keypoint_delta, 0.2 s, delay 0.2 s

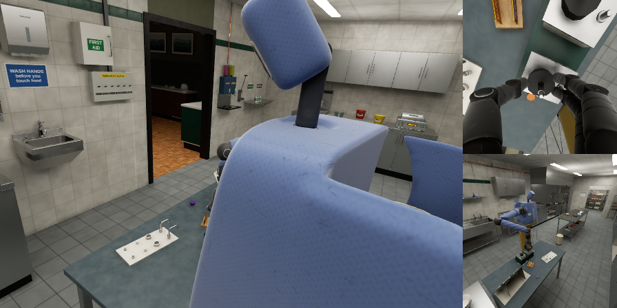R 11 750 1108, 0 100 0, 98 0 -21, 45, tips 0 -33 176, 15 33 178, -15 34 178. Base. Camera 921, 3 34 94, 100 -8 0

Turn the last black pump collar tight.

R500501502539501528464501471t500517495i500487497m500485497 B500500500
